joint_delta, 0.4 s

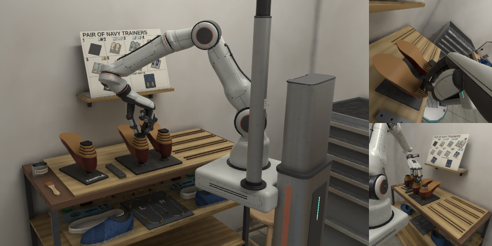R joints -30 23 96 -60 109 107, 527 141 186, 1 -1 -100, -27 -96 0, 17, tips 21 49 176, 33 85 177, 9 89 178, -15 61 79, -32 59 72. Torso joints 530. Base. Camera -713 1256 717, 63 -72 -29, -75 -66 0

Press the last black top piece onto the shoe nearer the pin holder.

R500502504503493506485t501508498i500499500m500495498r500500500l501500500 B500500500
